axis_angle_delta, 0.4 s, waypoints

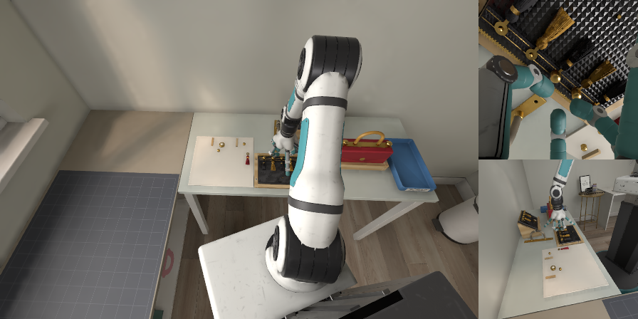R 511 -231 68, 0 0 -100, 52 85 0, 26, tips 0 -21 133, 110 -35 132, 12 17 133, -13 17 133, -110 -35 132. Camera 10 160 924, 52 -19 -83, -34 -94 0

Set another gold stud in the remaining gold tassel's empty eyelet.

position: 4.7 7.7 4.9; rotation: -0.02 -0.01 1.00 8.5; gripper: 2.6; thumb: 0.0 0.0 0.0; index: 0.3 -0.1 -0.4; middle: 0.0 0.0 0.0; ring: 0.0 0.0 0.0; little: -0.3 -0.1 -0.3
